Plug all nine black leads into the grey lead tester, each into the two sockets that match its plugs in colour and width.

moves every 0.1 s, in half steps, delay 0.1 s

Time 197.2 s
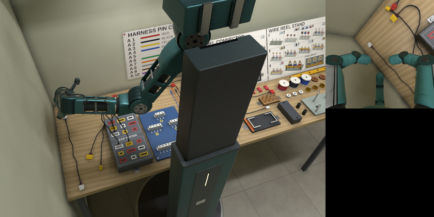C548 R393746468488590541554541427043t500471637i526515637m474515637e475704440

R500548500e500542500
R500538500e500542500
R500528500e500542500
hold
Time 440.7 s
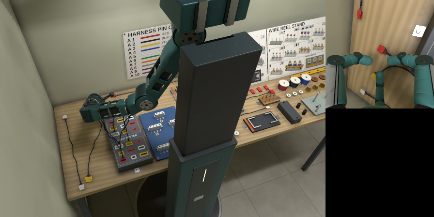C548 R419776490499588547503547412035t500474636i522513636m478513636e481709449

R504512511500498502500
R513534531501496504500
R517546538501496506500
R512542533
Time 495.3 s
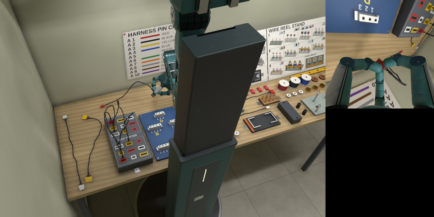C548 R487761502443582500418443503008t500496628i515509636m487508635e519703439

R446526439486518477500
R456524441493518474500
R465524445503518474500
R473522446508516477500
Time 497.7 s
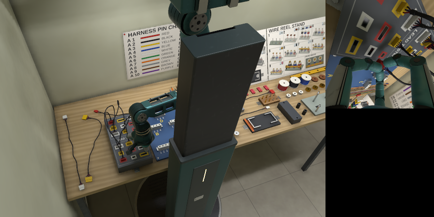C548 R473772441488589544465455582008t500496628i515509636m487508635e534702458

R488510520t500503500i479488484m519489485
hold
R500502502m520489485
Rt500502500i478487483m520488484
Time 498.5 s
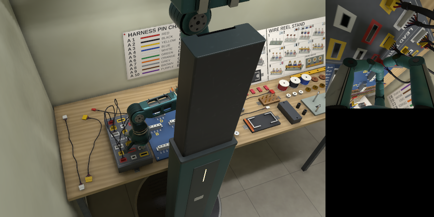C548 R470773445486587547466451580006t500499629i515509638m487507638e532702456

Ri492495497m505497498
Ri491495496
Ri491495495m507496495
Ri490494494m508495495
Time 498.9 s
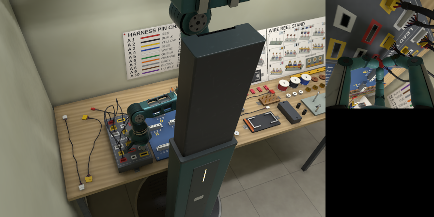C548 R470773445486587547466451580012t500489636i514508640m486508640e532702456

Ri490494493m509495494
Ri489494492m510495493
Ri488493492m510494492
Ri487493491m511494492
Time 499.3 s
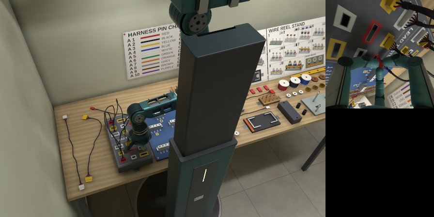C548 R471773445486587547466451580012t500489636i514508640m486508640e532702456

Ri487492490m512493491
Ri486492489m512493490
Rm513492490
Ri485491488m514492489
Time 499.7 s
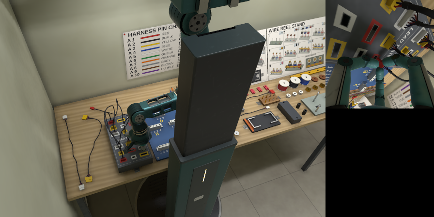C548 R471773445486587547466451580012t500489636i514508639m486508639e532702456

Ri484491487m515492488
Rm515491487
Ri483490486m516491487
Ri482490485m516490486
Ri482489484m517490485
Ri481489483m518490484
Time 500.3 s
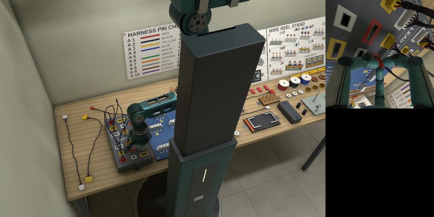C548 R471773445487587547465451580012t500489636i514508639m486508639e532702456

R502508502497498495500i481489482
R504514503493496493500i480489482m519489483
R502514500i480488481m520489482
R502512498497500495500i479488480m520488481
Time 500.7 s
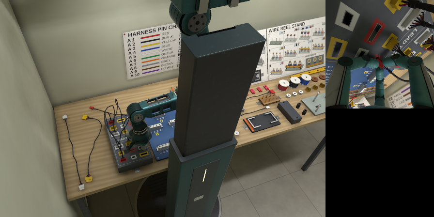C548 R471775445488589544463455581012t500489636i514508639m486508639e532702456

R503510496491502492500m521488481
R501506496482502489500i478487479m521488480
R500504498474502485500i478487478m522487479
R500502498470504484500i477487478
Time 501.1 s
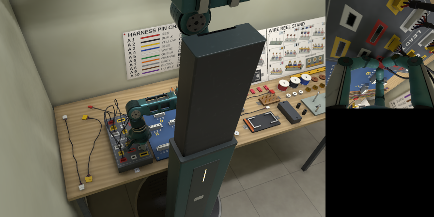C548 R471775444492593536462464585012t500489636i513508639m486508639e532702454

R500502498470504484500i477487477m523487478
R498502498472504485500i476486477m524486477
R500504498482502489500i476486476m525486476
Rm525486475
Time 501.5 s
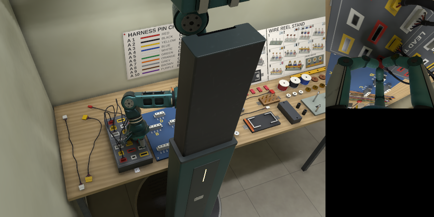C548 R472775443501599515462486591012t500489636i513508638m486508639e529703450

Ri475486475m526485474
R498504500
Ri475485474m526485473
R498504502510500500500
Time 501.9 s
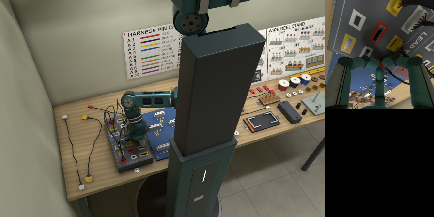C548 R472775443502599514462488592012t500489636i513508638m486508639e528703450

R498502502521500506500m527485472
R497502504529500509500i475485473
R497502504533500510500
R495500503529500509500
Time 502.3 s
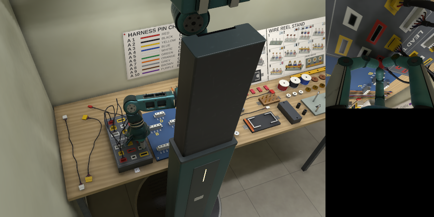C548 R472775444497595531463470588012t500489636i513508638m486508639e531702452

R495500503521500508500
R496502501511500504500
hold
R498500502500502500500
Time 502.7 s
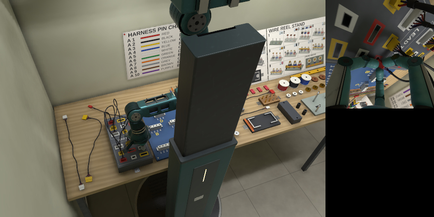C548 R471775445492590543464457583012t500489636i513508638m486508639e531702455

hold
hold
hold
R498502500498500500500
R498506500496500499500
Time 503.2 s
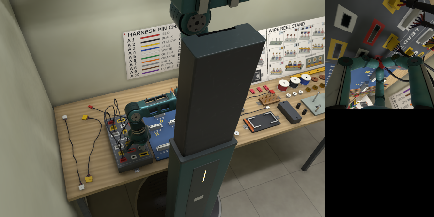C548 R471775445492590544465457583012t500489636i513508638m486508639e531702455

R498510502
R498512502i475485473
R500508498498504498500
R501506496
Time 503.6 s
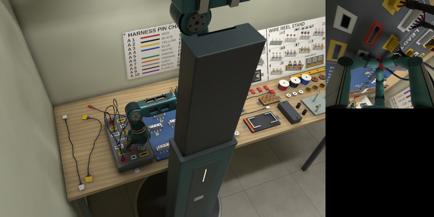C548 R471775445492590542465457583012t500489636i513507637m485509639e531702455

R501506494496506497500
R501504492492506497500
R503502492489506494500
R503502492485504493500i476486475
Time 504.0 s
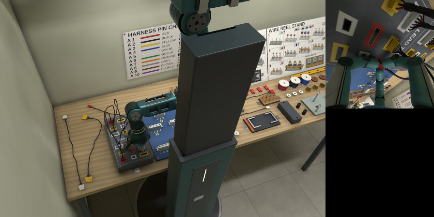C548 R471775444493591540468460586012t500489636i512507636m485509639e531702454

R501502494483504493500i476486476
R503502496483504495500
R500502498485504495500i476486477
R500500498487502494500
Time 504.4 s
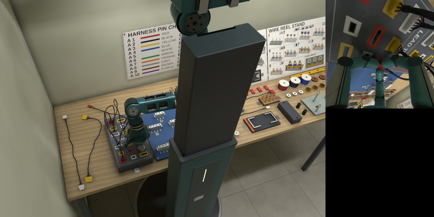C548 R472775442497596529470471591012t500489636i512507636m485509639e531702453

R500500498491500496500
R500502500i476486478
hold
hold
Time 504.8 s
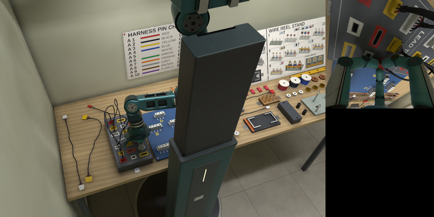C548 R472775441499597523470478593012t500489636i512507636m484509639e531702452

R503496492499500496500i476486478
R510490479497500495500i476486479
R518488457493496495500
R526490438489496494500m528484471
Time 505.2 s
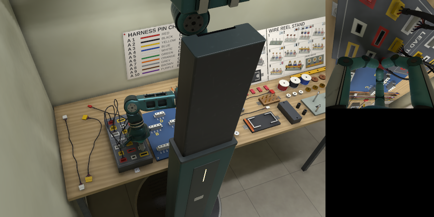C548 R473774439500597522470479593012t500489636i512507636m484509640e532702452

R532494423487496492500
R536500417487494492500
R534506423487494494500
R528512434487496494500
